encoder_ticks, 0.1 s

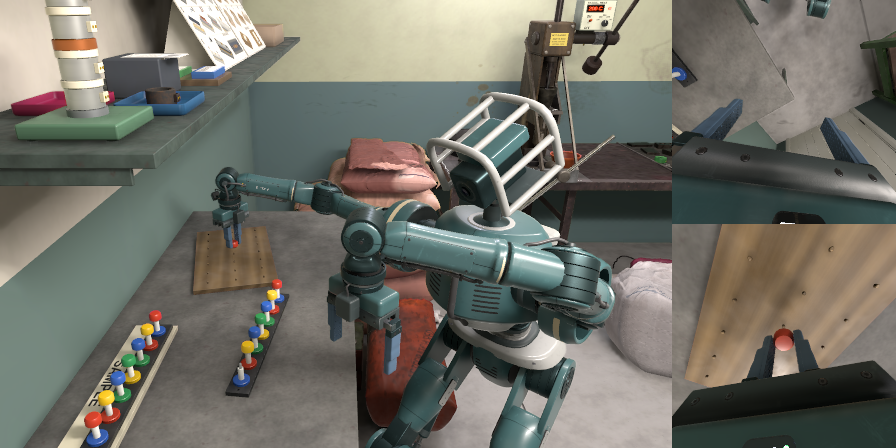R joints 88 98 -76 53 -98 101 33, 214 -765 60, -1 -1 -100, -98 -20 1, 27. L joints 124 11 -102 66 -57 99 -126, 492 43 232, 0 0 -100, 0 100 0, 110. Torso joints 235. Base. Camera 1004 509 752, -64 -66 -40, -72 70 0
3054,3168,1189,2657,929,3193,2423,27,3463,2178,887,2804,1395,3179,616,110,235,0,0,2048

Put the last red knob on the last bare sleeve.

3045,3194,1185,2810,970,3203,2555,21,3463,2178,887,2804,1395,3179,616,110,235,0,0,2048
